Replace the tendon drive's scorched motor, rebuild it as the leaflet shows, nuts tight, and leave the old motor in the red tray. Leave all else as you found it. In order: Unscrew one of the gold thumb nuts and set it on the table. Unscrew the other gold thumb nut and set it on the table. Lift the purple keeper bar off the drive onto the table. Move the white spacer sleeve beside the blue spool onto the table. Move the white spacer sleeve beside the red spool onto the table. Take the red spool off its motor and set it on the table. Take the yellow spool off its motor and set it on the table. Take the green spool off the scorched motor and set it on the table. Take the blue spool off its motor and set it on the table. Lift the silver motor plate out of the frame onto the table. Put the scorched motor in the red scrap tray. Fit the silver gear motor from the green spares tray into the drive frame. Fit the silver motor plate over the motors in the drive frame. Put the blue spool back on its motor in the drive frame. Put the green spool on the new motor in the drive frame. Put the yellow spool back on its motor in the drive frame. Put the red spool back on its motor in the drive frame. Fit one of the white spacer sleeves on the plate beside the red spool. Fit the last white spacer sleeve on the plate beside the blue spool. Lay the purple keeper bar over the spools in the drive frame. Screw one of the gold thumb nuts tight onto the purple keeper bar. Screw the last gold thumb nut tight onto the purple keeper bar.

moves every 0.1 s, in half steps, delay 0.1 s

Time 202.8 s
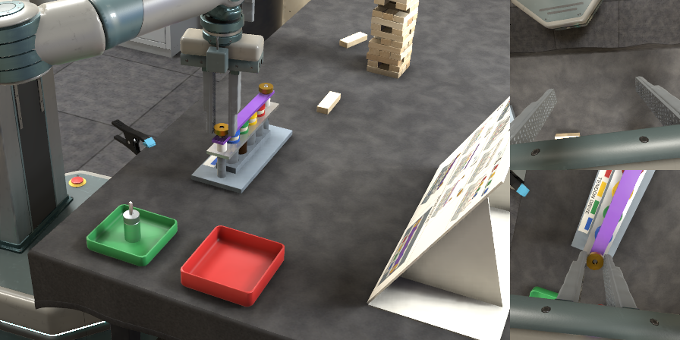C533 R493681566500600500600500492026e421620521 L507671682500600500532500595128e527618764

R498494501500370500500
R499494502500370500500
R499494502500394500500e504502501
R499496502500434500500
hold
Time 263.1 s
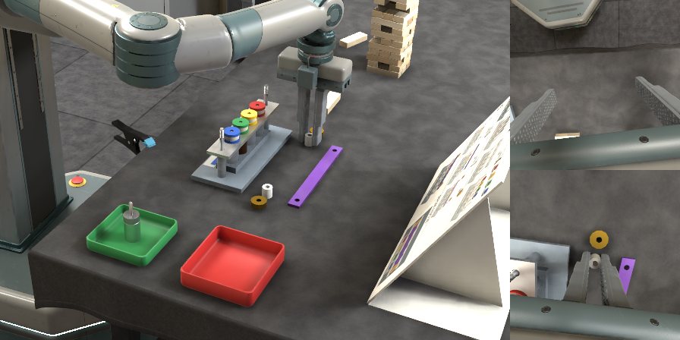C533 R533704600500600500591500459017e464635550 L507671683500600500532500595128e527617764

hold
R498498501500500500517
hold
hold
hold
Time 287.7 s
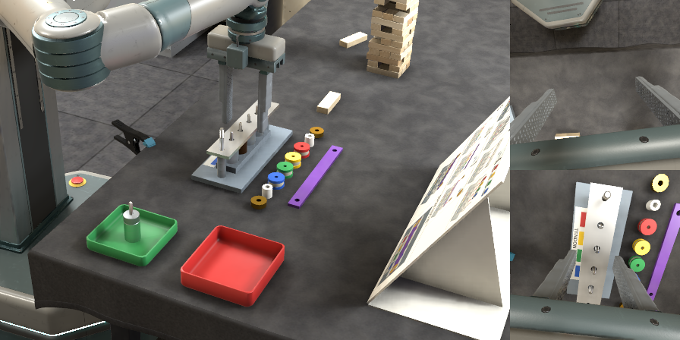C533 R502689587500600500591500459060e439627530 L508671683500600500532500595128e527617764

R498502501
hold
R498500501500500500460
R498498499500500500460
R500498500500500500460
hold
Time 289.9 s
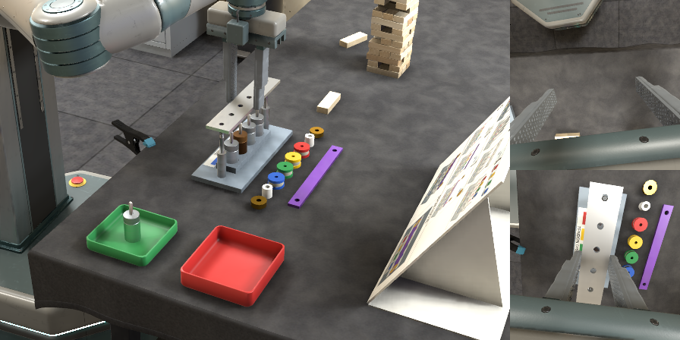C533 R502676587500600500591500459043e440621530 L507671683500600500532500595128e527617764

R459492520e489488495
R441538527e482514489
R431568531
R429590532500500500500
R429600532
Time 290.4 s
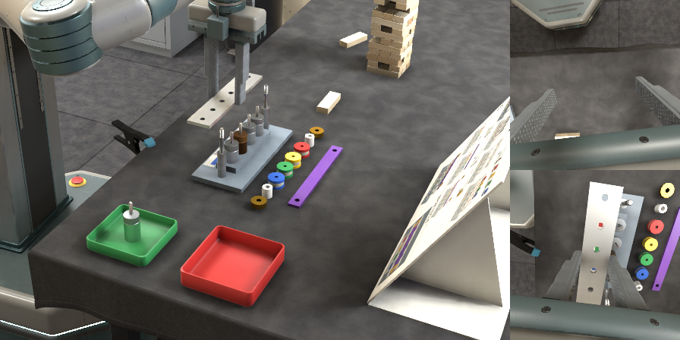C533 R492680591500600500591500459043e437620529 L507671683500600500532500595128e527617764

R434604530
R441602527
R457586519
R473566513
R488540505
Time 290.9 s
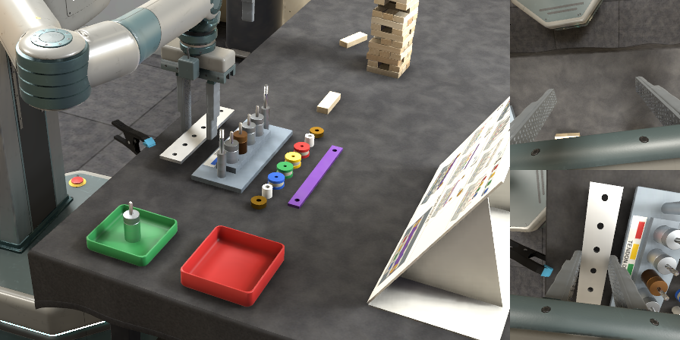C533 R480701597500600500591500459043e433633527 L507671682500600500532500595128e527617764

R495524503
Re500504500
hold
hold
hold
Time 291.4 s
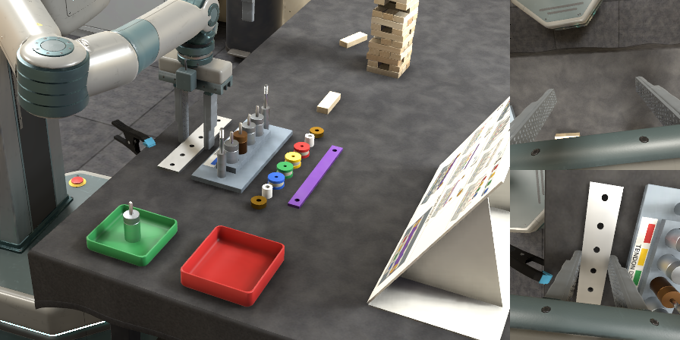C533 R479706597500600500591500459043e433636527 L507671683500600500532500595128e527617764

R500500500500500500517
hold
hold
hold
R498486501
R498464501
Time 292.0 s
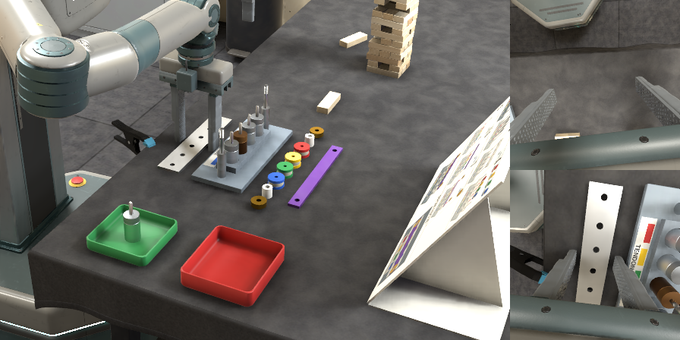C533 R479706597500600500591500459060e433636527 L507671683500600500532500595128e527617764

R502434499500500500496
R512408493e504446499
R528400481500500500495
R551404466
R569424453500500500495
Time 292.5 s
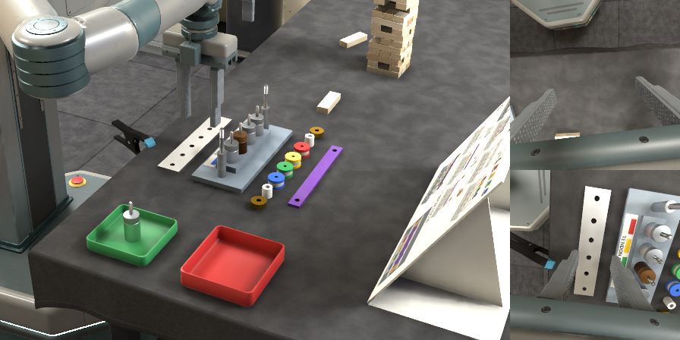C533 R482690595500600500591500459051e433628526 L507671683500600500532500595128e527617764

R584446442
R582472444498500499496
R567496454498500499500
R541510470
R521510485
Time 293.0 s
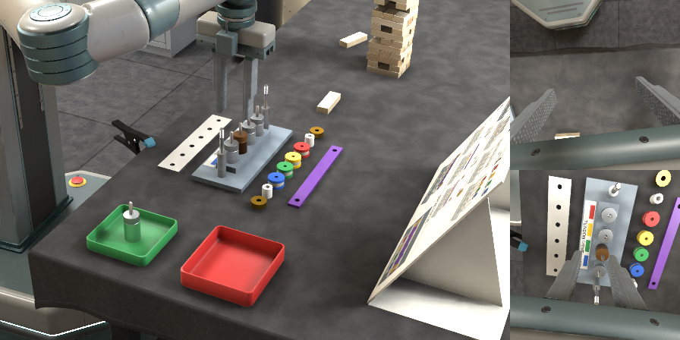C533 R499682584499600500591501459042e435623528 L508671683500600500532500595128e527617764

hold
hold
hold
hold
hold
R498520501
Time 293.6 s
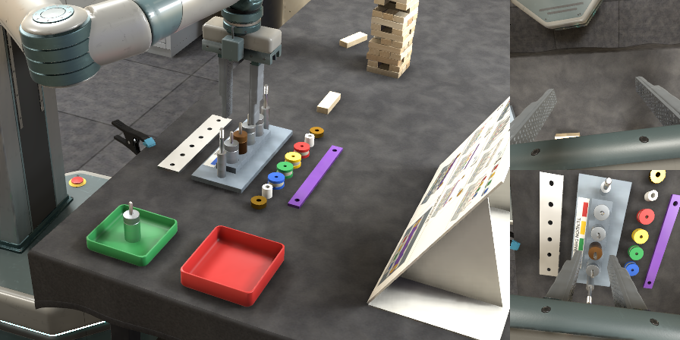C533 R500683583500600500591500459042e436624528 L507671683500600500532500595128e527617764

R499542502
R498558501e501526498
R500556500
R498542501
R500526500
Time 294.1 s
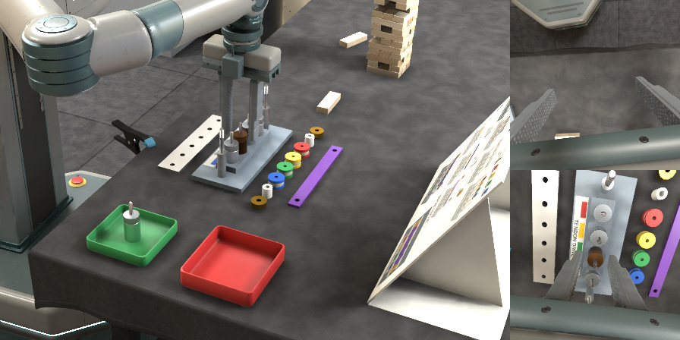C533 R500693583500600500591500459042e436628528 L508671683500600500532500595128e527617764

R499512502
hold
hold
R498498501500500500460
R498498499500500500460
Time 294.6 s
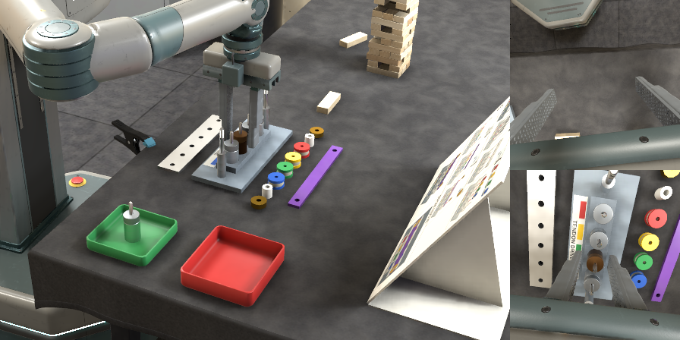C533 R500696583500600500591500459042e436630528 L508671683500600500532500595128e527617764

R498498499500500500463
hold
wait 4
R498476501
R498450499
R499418496
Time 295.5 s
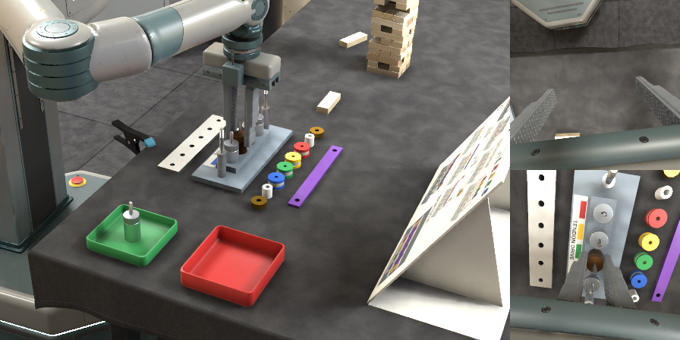C533 R500695583500600500591500459025e436629528 L508671683500600500532500595128e527617764

R499400487
R499392466
R498400439
R496430408e459470483
R496462387e448484477
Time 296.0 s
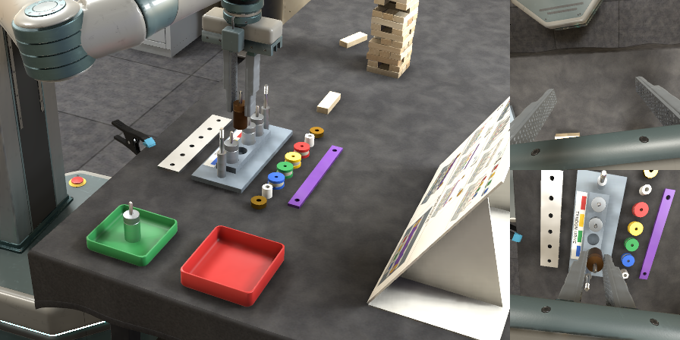C533 R500676578500600500591500459025e433621527 L508671683500600500532500595128e527617764

R497494377
R498512373
R497526375
R497534375
R497540377
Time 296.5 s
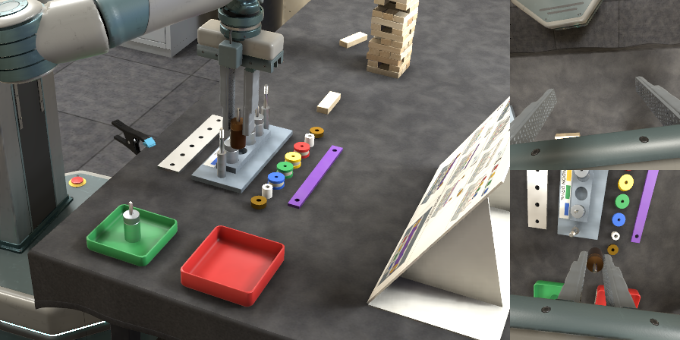C533 R500673552500600501591501459025e422620522 L507671682500600500532500595128e527617764

R499540377
R499540377
R499538377
R499534377e496508499
R497530381
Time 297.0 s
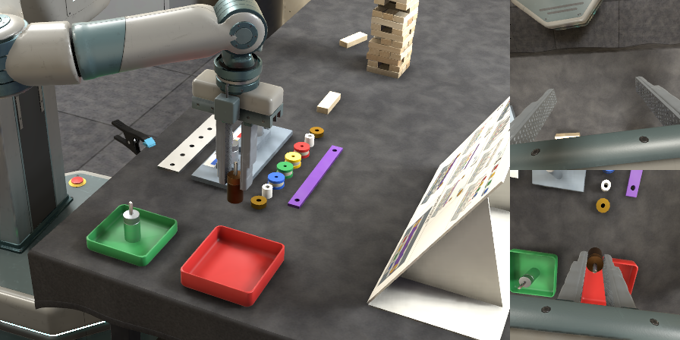C533 R500682525499600501591501459025e416625520 L507671682500600500532500595128e527617764

R497518398
R499508421
R498502454
R500498479
hold
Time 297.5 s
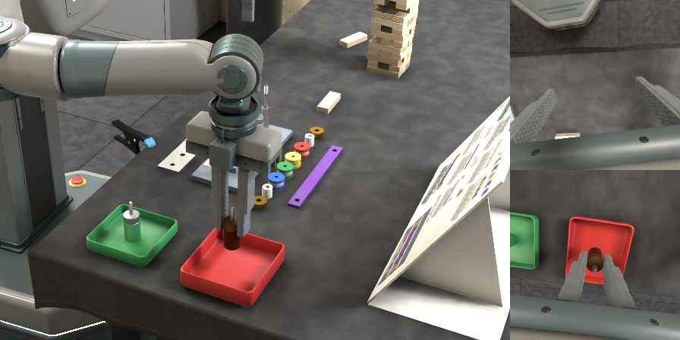C533 R500687504500600501591501459025e416626520 L507671682500600500532500595128e527617764

hold
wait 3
R501496504
R500496506
hold
hold
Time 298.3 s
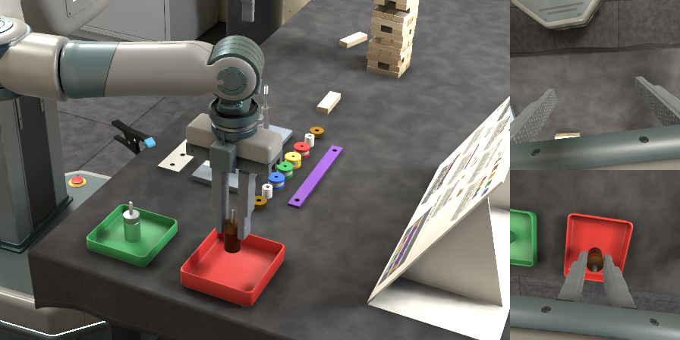C533 R500687503500600500591500459025e416626520 L507671682500600500532500595128e527617764

hold
R504516499
R509534498
R509548498
R504548499
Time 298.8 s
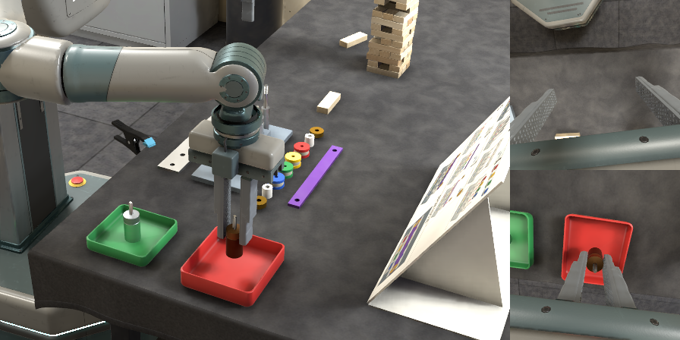C533 R501691503500600500591500459025e417627520 L507671682500600500532500595128e527617764

R499536502
R499522502
R499508504
hold
hold
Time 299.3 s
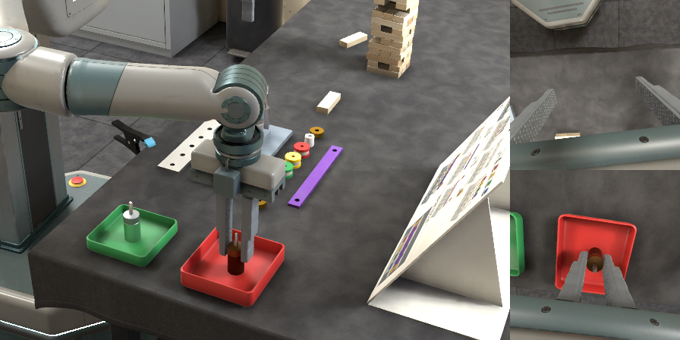C533 R501698503500600500591500459025e418630520 L507671682500600500532500595128e527617764

R499498502500500500517
hold
hold
hold
R499484504
R499460504
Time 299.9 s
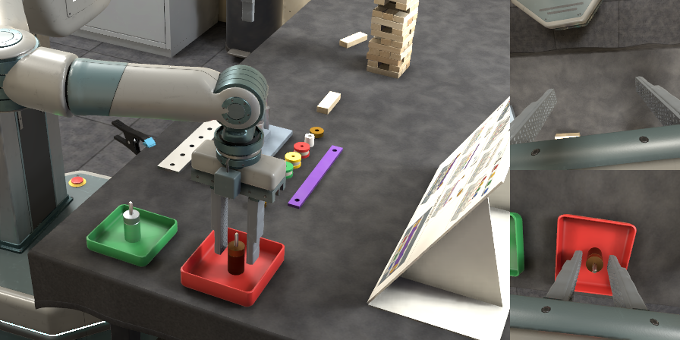C533 R501698503500600500591500459042e418630520 L507671682500600500532500595128e527617764

R499430502
R498406501
R486404506
R464422519
R433452531
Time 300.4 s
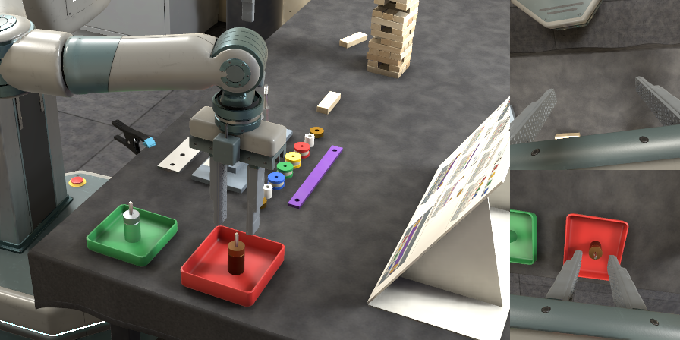C533 R501682504500600500591500459042e418625520 L507671682500600500532500595128e527617764

R405482542500500500500
R387504548e390502478
R377516553
R377522555
R379524556
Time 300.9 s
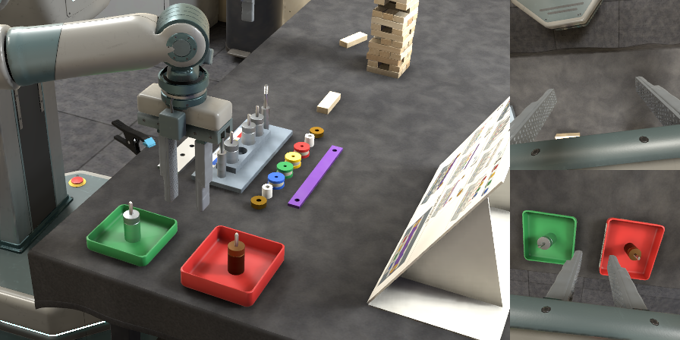C533 R480680512501600499591499459042e398624516 L507671682500600500532500595128e527617764

R391522551
R408514541
R436508530
hold
R487502509
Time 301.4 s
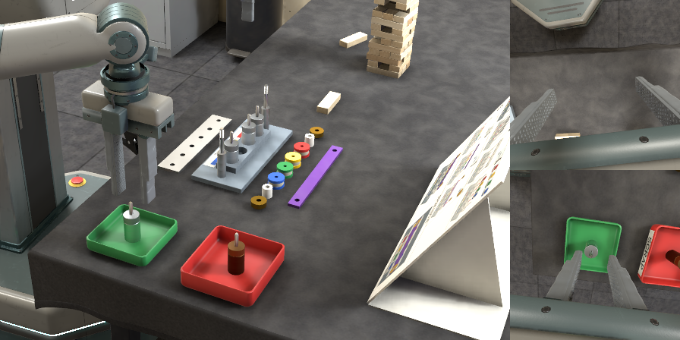C533 R460684521501600499591499459042e376626515 L507671682500600500532500595128e527617764

hold
hold
hold
R497512503
R497530503
R497546503
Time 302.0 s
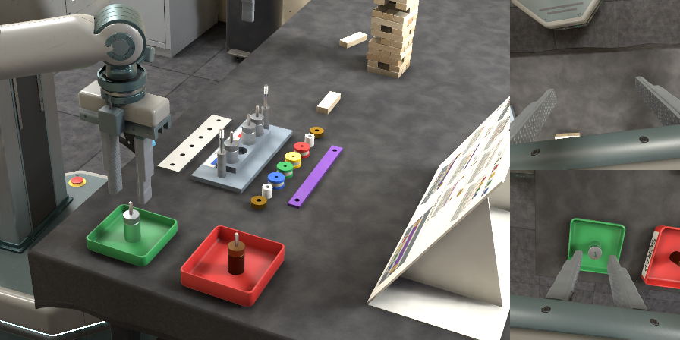C533 R459685521500600500591500459042e375626516 L507671682500600500532500595128e527617764

R498552501
R499546502
R499536502
R499524502
R499514502
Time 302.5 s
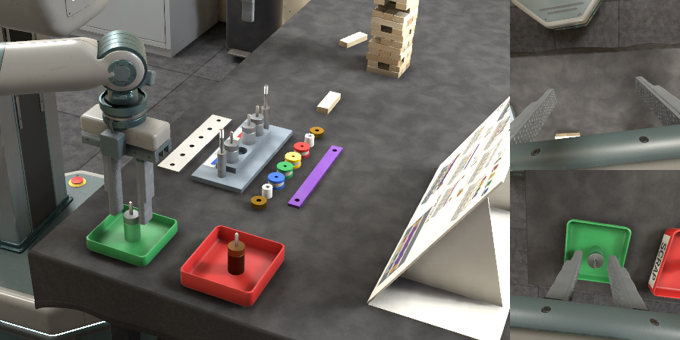C533 R459695521500600500591500459042e374628516 L507671682500600500532500595128e527617764

R499506502
hold
hold
R498498501500500500460
R498498501500500500460
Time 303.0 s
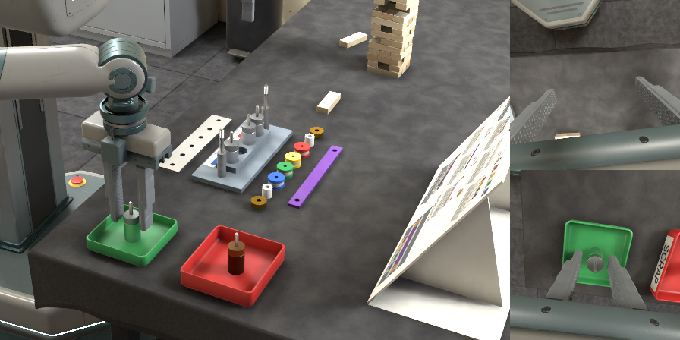C533 R459697521500600500591500459042e374629516 L507671682500600500532500595128e527617764

R498498501500500500464
hold
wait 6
R500478506
R506454514
R523428535
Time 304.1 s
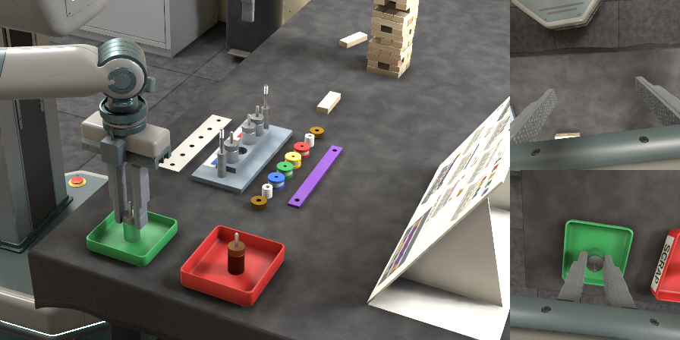C533 R459697521500600500591500459025e374629516 L507671682500600500532500595128e527617764

R539416561
R552416581e575476498
R558422591e589472500
R563430596e593468503
R564434599e602472507
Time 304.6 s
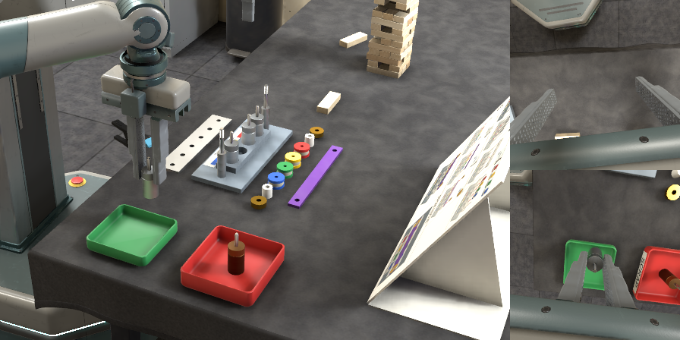C533 R467681533500600500591500459025e385625515 L508671682500600500532500595128e527617764

R566440601
R566446605
R568456608
R570464608
R571478611
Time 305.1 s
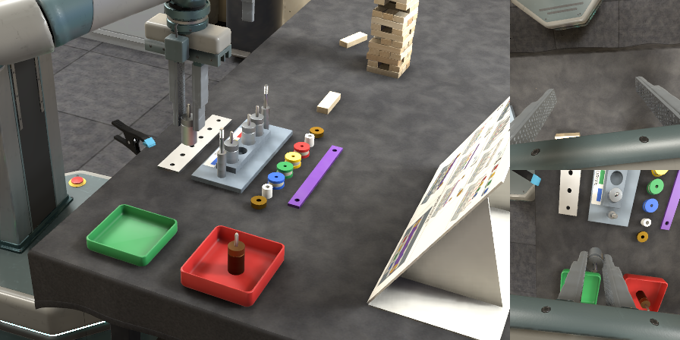C533 R481669555500600500591500459025e407619518 L507671682500600500532500595128e527617764

R572496609
R567524603e607498542
R559552593
R544584568
R525604544
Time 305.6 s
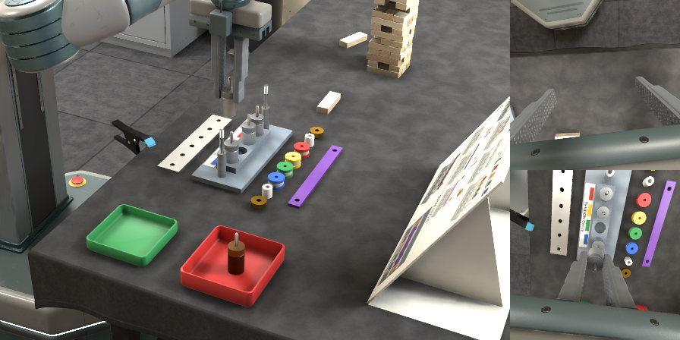C533 R497671577499600500591501459025e431617526 L508671683500600500532500595128e527617764

R511598520
R502578507
R499548502
R498528501
R498512501
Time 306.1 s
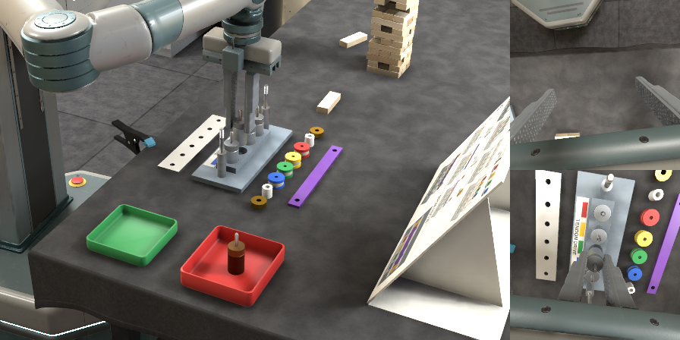C533 R500689583500600500591500459025e436626528 L507671682500600500532500595128e527617764

hold
hold
R498498499
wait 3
R500500500
R500502500
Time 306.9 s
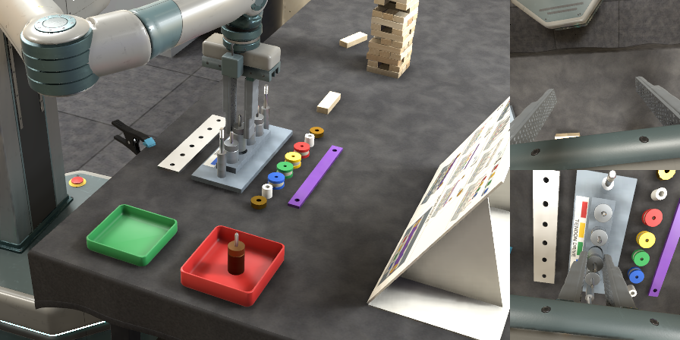C533 R500691583500600500591500459025e436628528 L507671683500600500532500595128e527617764

R500506500
R498508501
R498514501
R498516501
R498516501
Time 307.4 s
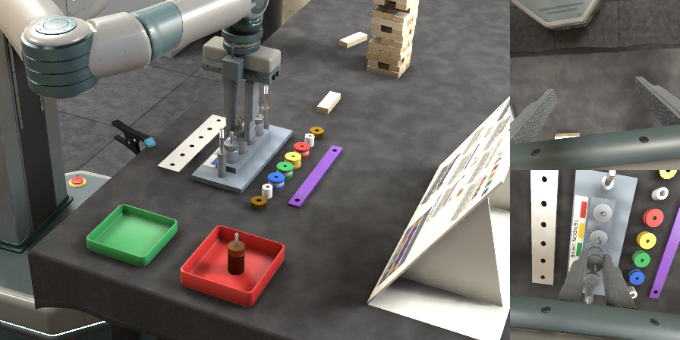C533 R500693583500600500591500459025e436628528 L507671683500600500532500595128e527617764

R498510501
hold
hold
R498500499500500500517
hold
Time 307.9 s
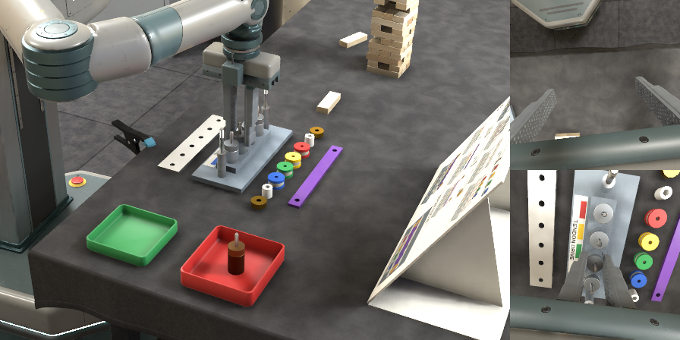C533 R500695583500600500591500459025e436630528 L507671683500600500532500595128e527617764

hold
R499498502
R499494502
R499474502
R498448501e504470501 Le500500500
R498422501
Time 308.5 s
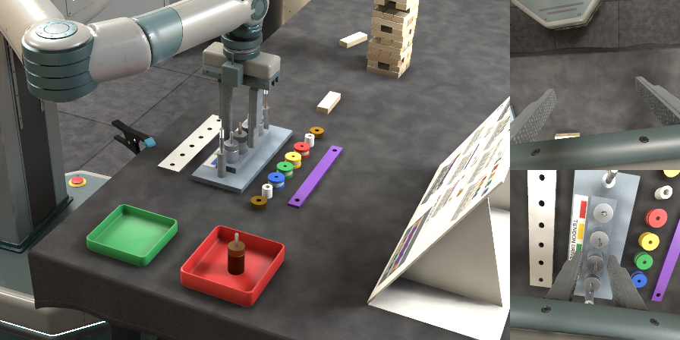C533 R500695583500600500591500459042e436629528 L508671682500600500532500595128e527617764

R495412505500500500505
R477430516
R459462530500500500507
R433504546
R421538555500500500505
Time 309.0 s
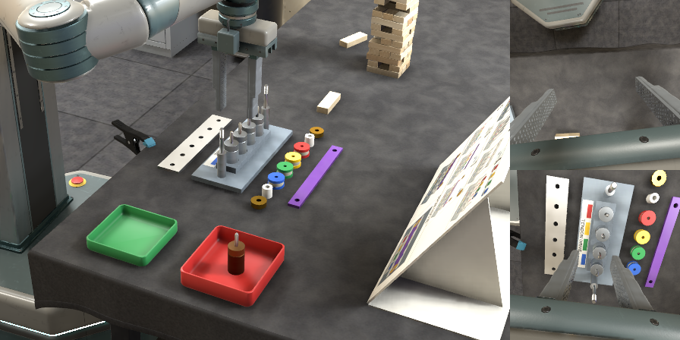C533 R497680585500600500591500459051e435622528 L507671683500600500532500595128e527617764

R416564558
R423576554499500502504e495536495
R441574542
R462562527
R479540515
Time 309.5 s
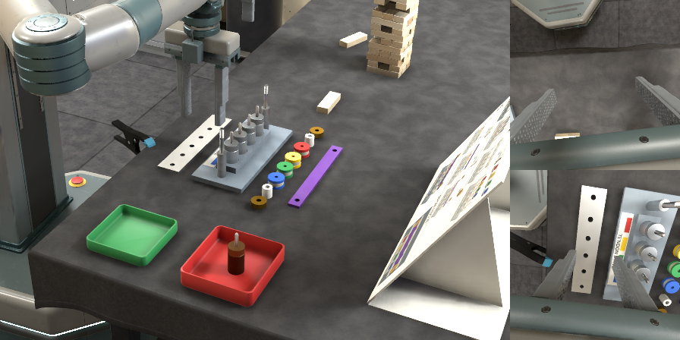C533 R482693596500600499591499459060e433627526 L507671683500600500532500595128e527617764

hold
hold
hold
hold
R500514500
R500530500
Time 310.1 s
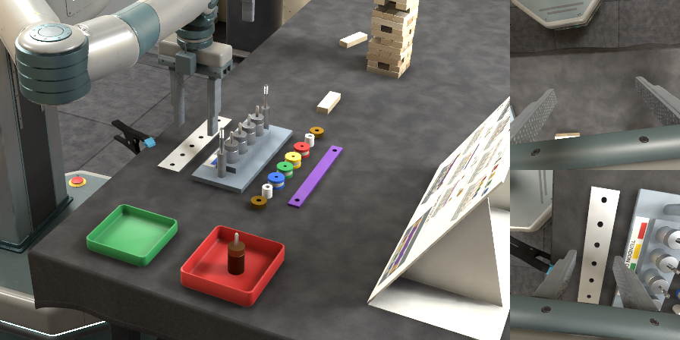C533 R479698597500600500591500459060e433631527 L507671683500600500532500595128e527617764

R498538501
R498534501
R498524501
R500516500
hold
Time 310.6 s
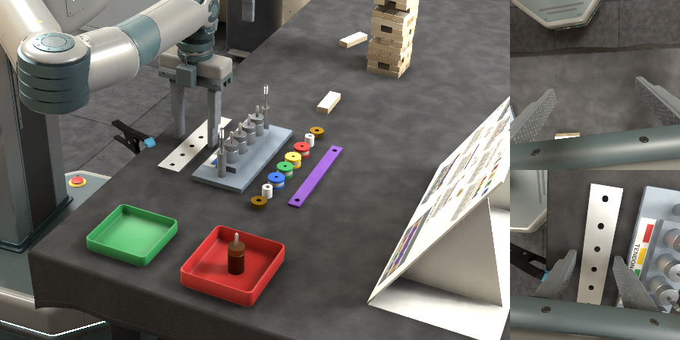C533 R479704597500600500591500459060e433635527 L508671682500600500532500595128e527617764

hold
hold
R498498501501500498460
R498498501501500498460
R498498501500500500460
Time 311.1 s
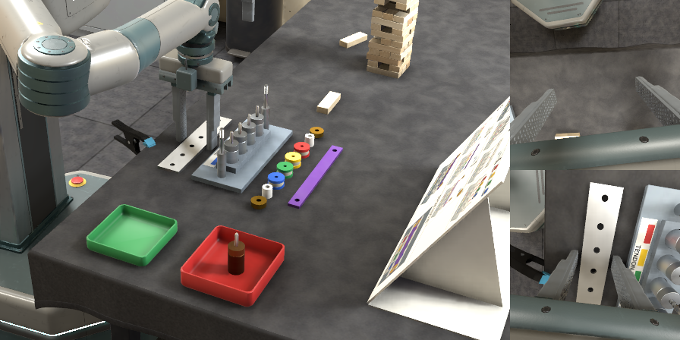C533 R479706597500600500591500459043e433635527 L507671683500600500532500595128e527617764

R499498502500500500490
R499498502500500500490
R499498502500500500490
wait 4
R498478499
R498458499
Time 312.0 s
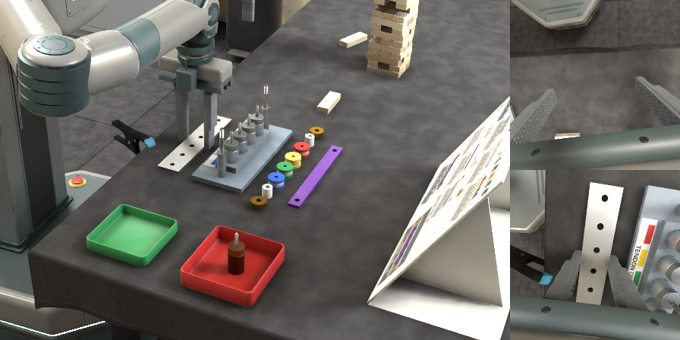C533 R479706597500600500591500459043e433635527 L507671683500600500532500595128e527617764

R502432499
R507418498e504452499
R525408490e508444502 Le500500500
R545404481
R564408472
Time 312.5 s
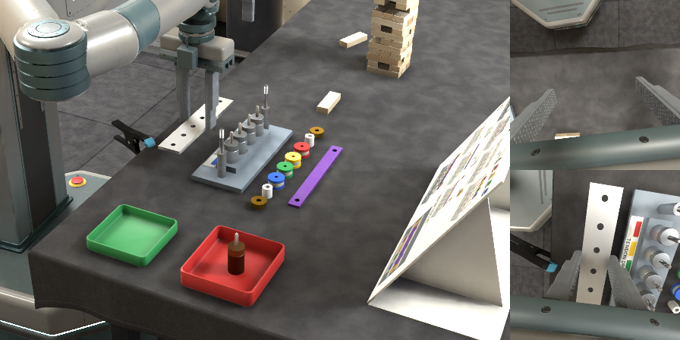C533 R481693597500600500591500459043e433628526 L507671683500600500532500595128e527616764

R575416467
R580430464
R580446464
R564472472
R543496481
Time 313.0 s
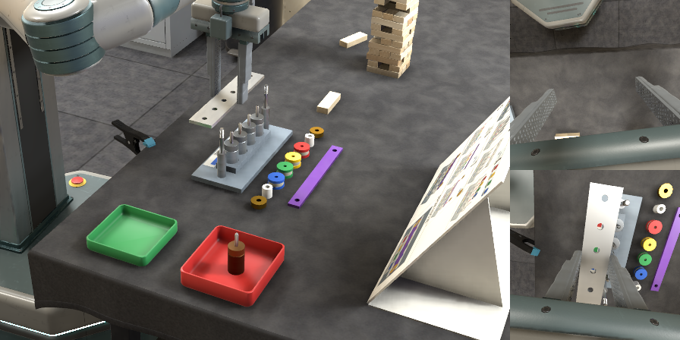C533 R496676590499600500591501459043e438619529 L508671683500600500532500595128e527616764

R521510491
R507512498
R500508500
hold
hold
